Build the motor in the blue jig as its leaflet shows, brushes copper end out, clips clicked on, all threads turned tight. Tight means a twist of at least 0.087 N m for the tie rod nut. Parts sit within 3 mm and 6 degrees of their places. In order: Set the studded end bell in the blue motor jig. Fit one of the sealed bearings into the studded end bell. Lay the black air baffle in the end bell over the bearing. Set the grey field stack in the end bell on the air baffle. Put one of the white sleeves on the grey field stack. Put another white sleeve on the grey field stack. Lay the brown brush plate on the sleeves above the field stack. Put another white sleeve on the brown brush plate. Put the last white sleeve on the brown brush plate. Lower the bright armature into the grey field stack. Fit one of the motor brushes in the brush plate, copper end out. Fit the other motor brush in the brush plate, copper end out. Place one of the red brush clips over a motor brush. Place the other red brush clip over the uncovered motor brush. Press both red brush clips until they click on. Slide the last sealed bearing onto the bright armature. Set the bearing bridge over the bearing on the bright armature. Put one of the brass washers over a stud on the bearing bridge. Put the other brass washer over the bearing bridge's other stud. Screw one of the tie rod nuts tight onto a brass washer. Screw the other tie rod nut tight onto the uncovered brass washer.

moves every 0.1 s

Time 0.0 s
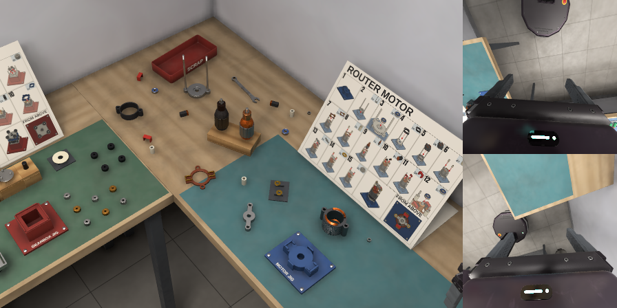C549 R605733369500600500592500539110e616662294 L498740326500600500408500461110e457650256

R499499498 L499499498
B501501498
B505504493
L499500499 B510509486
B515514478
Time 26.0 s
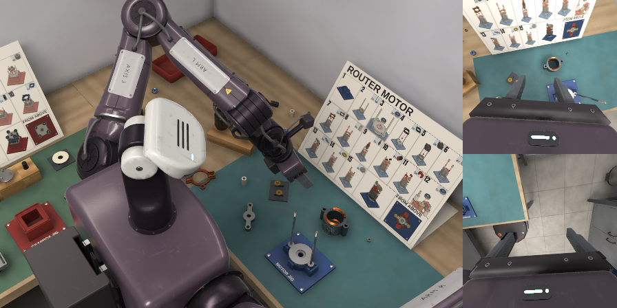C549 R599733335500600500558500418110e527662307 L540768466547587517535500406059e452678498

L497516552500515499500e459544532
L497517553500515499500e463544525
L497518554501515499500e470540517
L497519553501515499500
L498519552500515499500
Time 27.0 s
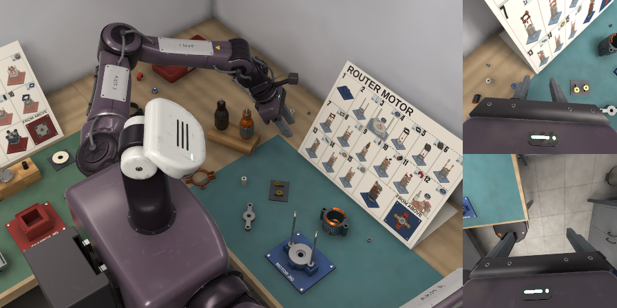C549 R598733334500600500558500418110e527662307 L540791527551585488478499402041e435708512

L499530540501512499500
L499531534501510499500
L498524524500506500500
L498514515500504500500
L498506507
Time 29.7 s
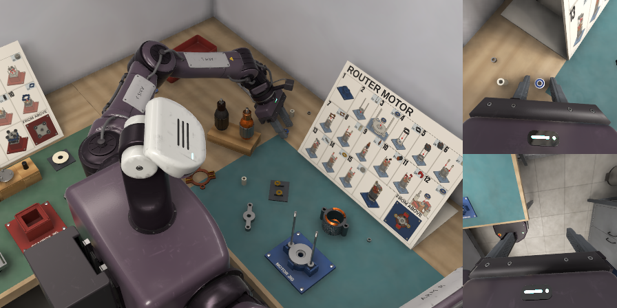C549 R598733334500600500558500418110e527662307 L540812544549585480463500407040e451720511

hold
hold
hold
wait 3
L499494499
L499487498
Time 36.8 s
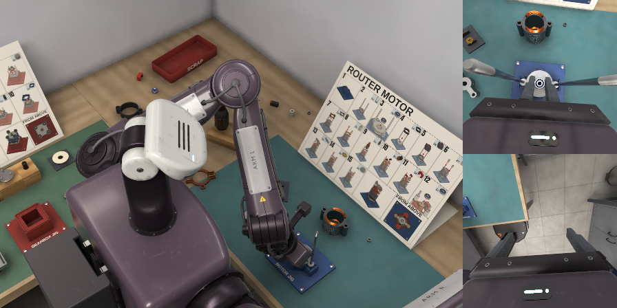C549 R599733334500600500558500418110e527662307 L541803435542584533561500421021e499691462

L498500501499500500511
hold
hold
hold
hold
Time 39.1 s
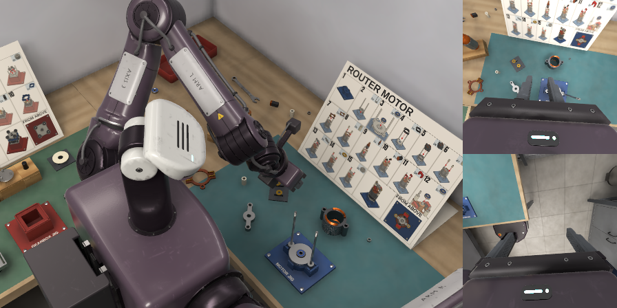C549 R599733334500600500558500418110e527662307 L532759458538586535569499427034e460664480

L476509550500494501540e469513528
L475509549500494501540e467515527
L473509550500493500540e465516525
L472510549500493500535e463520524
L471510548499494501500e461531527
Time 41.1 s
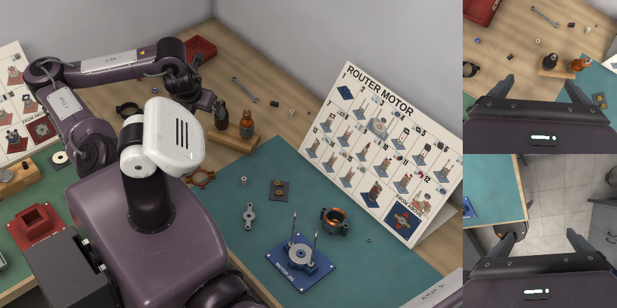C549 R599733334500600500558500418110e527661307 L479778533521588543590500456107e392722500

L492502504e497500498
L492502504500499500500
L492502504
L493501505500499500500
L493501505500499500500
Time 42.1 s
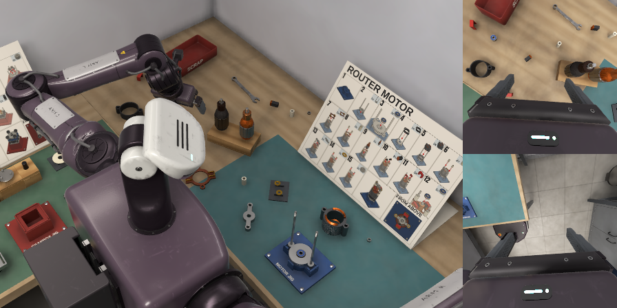C549 R599733334500600500558500418110e527662307 L466783542517589542593500463107e382726491

L454519526500494500500
L454520525499494500500
L454520524499494500500e487506483
L453519523500494501500e489505485
L454519521500494501500e492504488
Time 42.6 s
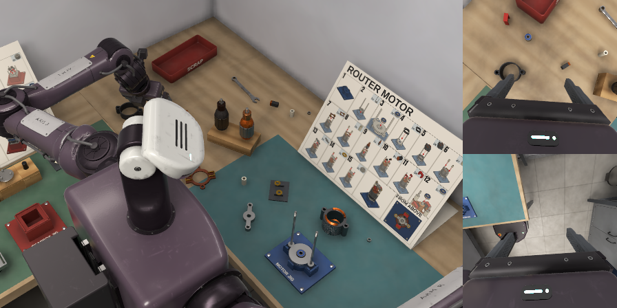C549 R598733335500600500558500418110e527662308 L438796559512589543597500475107e373728481

L456519519499495500500e495501492
L463517516500496500500e497500495
L475512511500497500500e499501498
L487506505500498500500
L495502501
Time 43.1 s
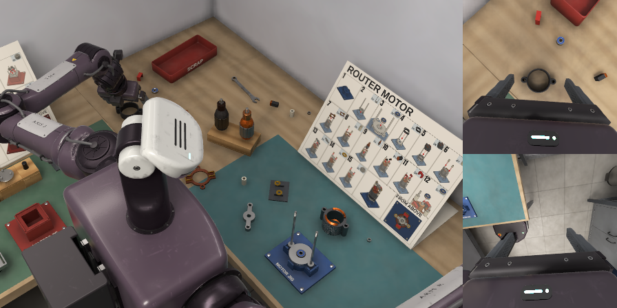C549 R598732335500600500558500418110e528662307 L421804567509590543598499481107e372729478

L498500499
hold
hold
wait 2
L501499498
L501499497
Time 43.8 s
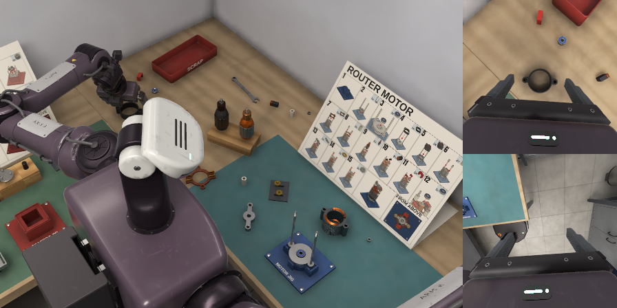C549 R598733335500600500558500418110e528662307 L421804567508590543598500481107e372729478

hold
hold
hold
L500503500
L500508501500499500500
L500513501
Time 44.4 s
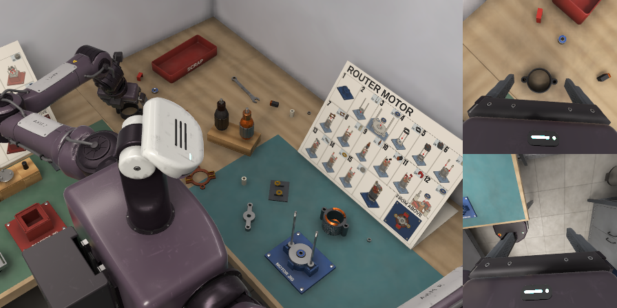C549 R598733335500600500558500418110e528662307 L421806567508590543598500482107e372729478

L500515500501499500500
L500512499
L499508499
L499503499
hold
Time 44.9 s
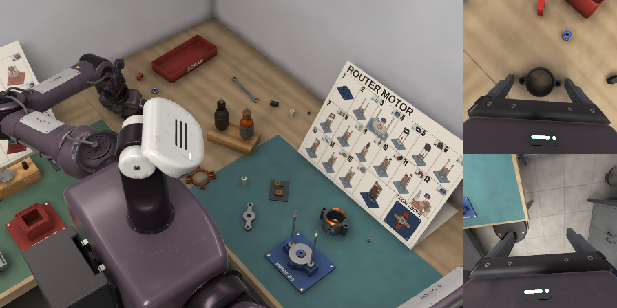C549 R598732335500600500558500418110e528662307 L421812567508590543599500483107e372728479

L500499499
L500499499500500500460
L500499499500500500460
L499499499500500500460
hold
L500499499500500500460
L500499499500500500460
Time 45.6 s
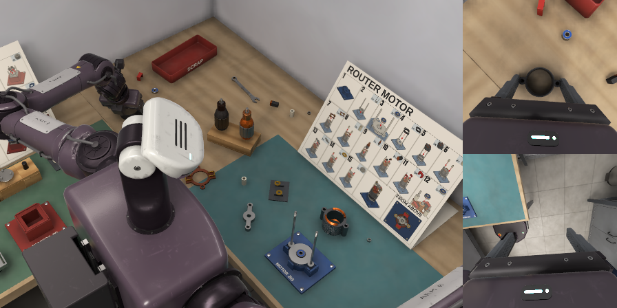C549 R598733335500600500558500418110e528662307 L421812567508590543599500483084e373728479

L500499499500500500490
L499499499500500500490
L499499499500500500490
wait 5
L500494499e500504499
L502489498
L508484494
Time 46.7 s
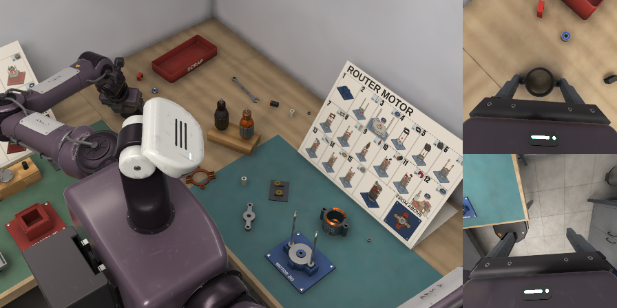C549 R598733335500600500558500418110e528662307 L421810567508590543599500483084e372729479

L517481489500502500500
L529481484500504500500
L539483479500505500500e505499508
L545484475500506500500e506500510
L546484474500506500500e510498514
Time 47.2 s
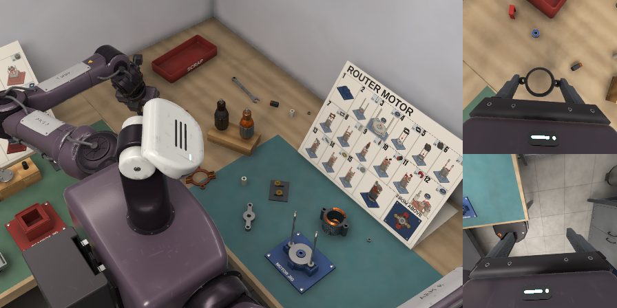C549 R598733335500600500558500418110e527662308 L438800558511590543597500476084e374729481

L546485473500506500500e512496517
L545486472500506500500
L544486471500506500500
L544485470500506500500
L543485469499506500500
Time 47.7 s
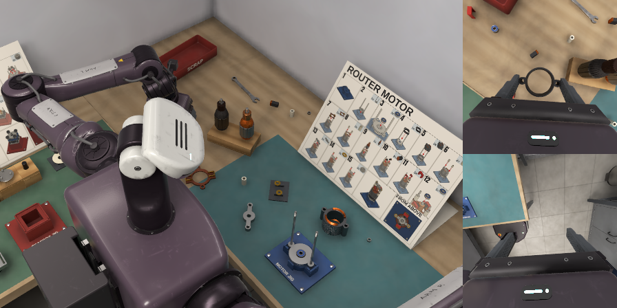C549 R598733335500600500558500418110e527662307 L463792542515590542594500465084e382725492

L542485468499507500500
L541485467500507500500
L540485465500506500500
L539485464500506499500
L537485462500507500500
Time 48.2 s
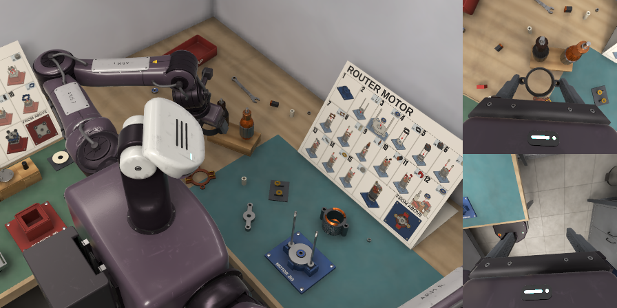C549 R598733335500600500558500418110e527662307 L486784523520590539589500454084e400718504

L535486461499507500500e543479517
L535486459499506500500e547470514
L532485458500506500500e547466509
L530486456500507500500e548461502
L529486455500507499500e547456495
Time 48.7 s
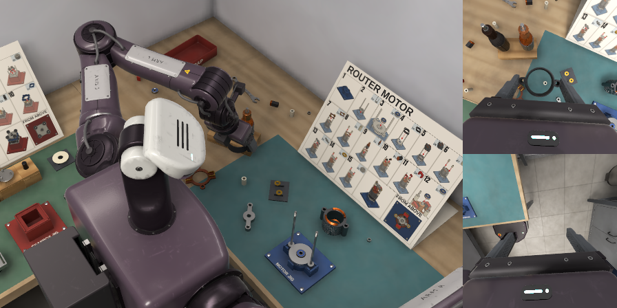C549 R599733334500600500558500418110e527662307 L505777501525590536582500443084e425702510

L527485454500506499500e548452487
L525485453499506500500e547450478
L524486453499507500500e544457473
L522486452500507500500e541464471
L521486451500507500500e538469468
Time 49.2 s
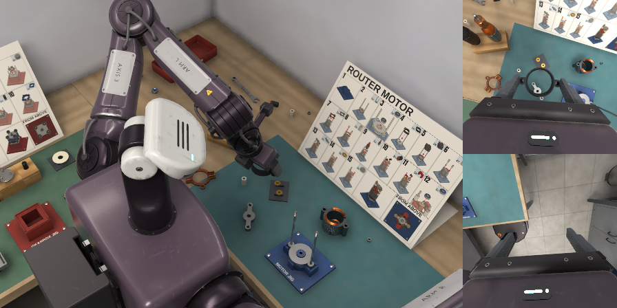C549 R599733334500600500558500418110e527662307 L519769475529590533575501433084e450677497

L520487451499506500500e535477469
L519487451499506500500e533485471
L518489451500506500500e533489472
L517492450500506499500e529486465
L515498452499506499500e525485461
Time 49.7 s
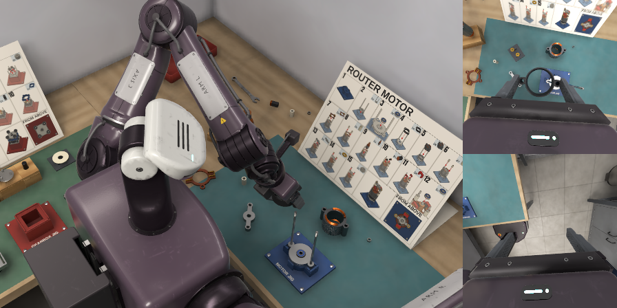C549 R599733334500600500558500418110e527662307 L530763447533590530567501425084e468667479

L513503457499506500500e524492466
L509505469500504500500
L505505482500503500500
L502503493
hold
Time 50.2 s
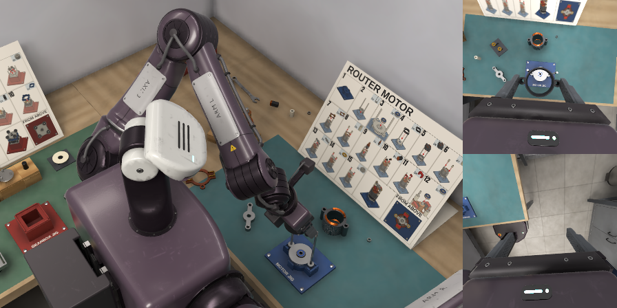C549 R599733334500600500558500418110e527662307 L535766432534590527561501421084e476665467

hold
L498499500
hold
hold
L498499501
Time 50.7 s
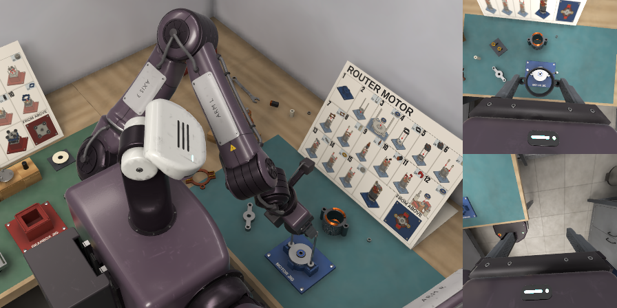C549 R599733334500600500558500418110e527662307 L535766432534590527561501421084e476665467

hold
hold
hold
hold
L505500504
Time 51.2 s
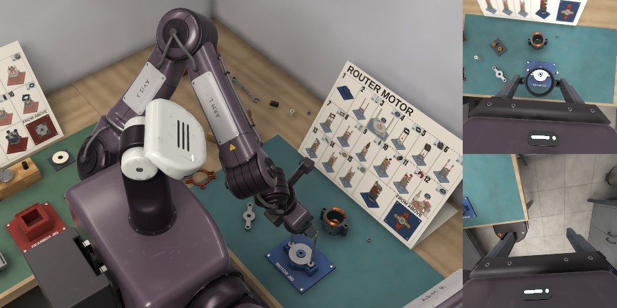C549 R599733334500600500558500418110e527662307 L535766432534590527561501421084e476665467

L512501508
L513502508499500499500
L509503505
L503502503
hold
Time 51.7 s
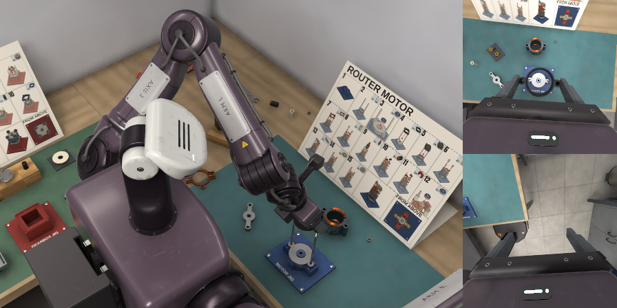C549 R599733334500600500558500418110e527662307 L540767435535590527561500421084e478667468

hold
hold
hold
L499501500
L499503500
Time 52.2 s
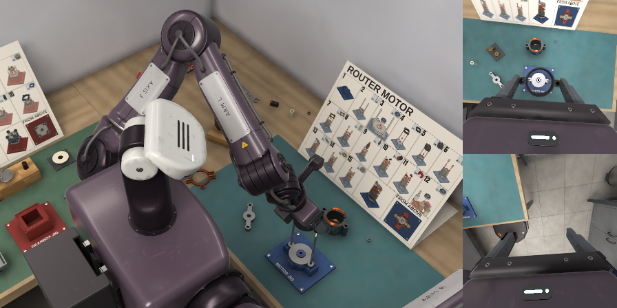C549 R599733334500600500558500418110e527662307 L540767435535590527561500421084e478667468

L498504500
L498504500500501500500
hold
hold
hold
L498505500
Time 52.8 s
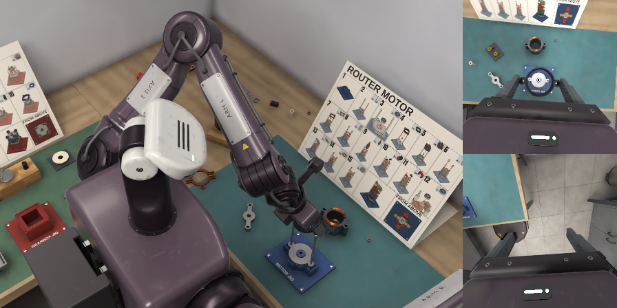C549 R599733334500600500558500418110e527662307 L540769435535590526561500420084e479668468

L498513500
L499522500
L499530500
L499535501e519516493
L499537501
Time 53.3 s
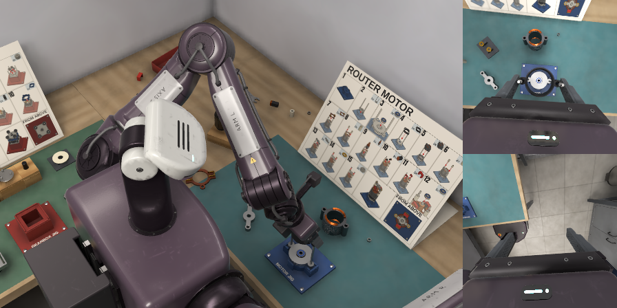C549 R599733334500600500558500418110e527662307 L540783435535590526561500420084e486674467

L498537500
L497535500500500500500
L498529501
L498522501
L498513501
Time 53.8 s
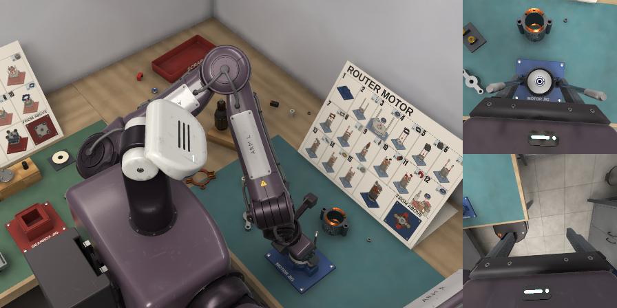C549 R599733334500600500558500418110e527662307 L540799435535590526561500420084e495684464

L498506501500499500510
hold
hold
hold
hold
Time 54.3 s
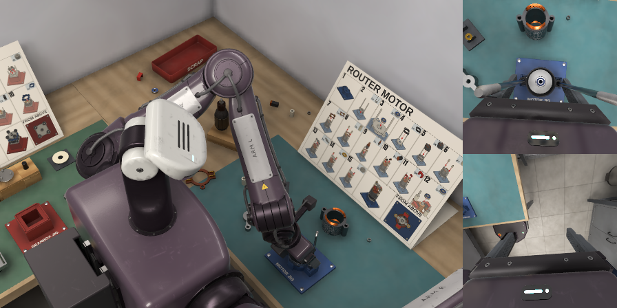C549 R599733334500600500558500418110e527662307 L540802435535590527561500421094e496686464

hold
L499496499
L499491500
L499484501e493488500
L499477501
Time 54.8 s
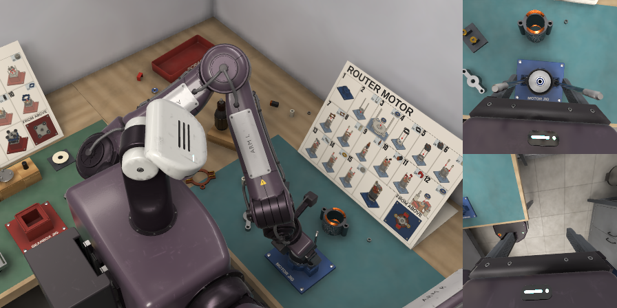C549 R599733334500600500558500418110e527662307 L540797435535590527561500421094e494683464

L499467501
L500460502
L502455504
L505456506500500500512
L510467512500499500500e484486504
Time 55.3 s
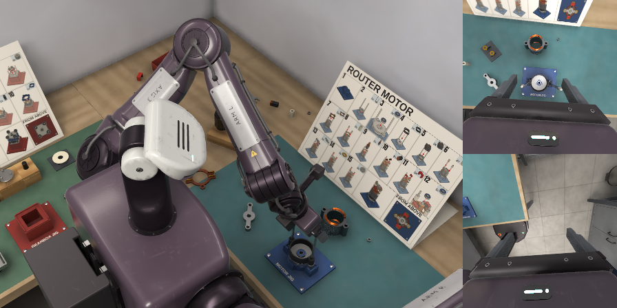C549 R598733334500600500558500418110e527662307 L542775437535590527561500421094e483672468

L516483519500498500500
L522503525500497500500
L526520529500497500500
L526530529500497500500
L524534527500497499500
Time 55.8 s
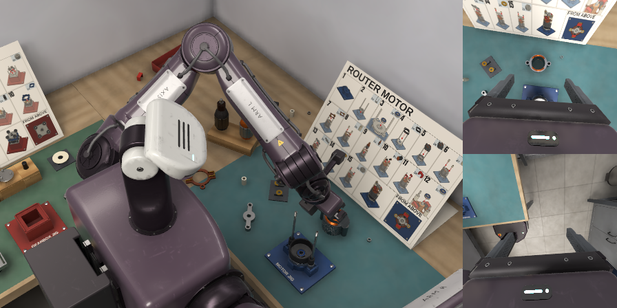C549 R599733334500600500558500418110e527662307 L555780450533590528565500424106e485676472

L520534524501497499500e518524499
L516532520501498499500
L511524513500499499500e512523504
L506515508e507521509
L502506505e504513506
